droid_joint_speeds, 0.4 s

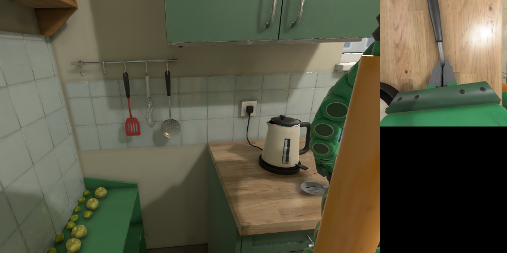R joints 21 2 14 36 98 -16 124, 408 -259 19, 5 -43 -90, -99 -13 1, 8. Camera -212 335 513, 94 -7 -35, -8 -100 -3

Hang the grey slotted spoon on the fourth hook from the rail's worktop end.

[-0.39, -0.12, 0.17, -0.02, 0.26, -0.20, -0.07, 1.00]
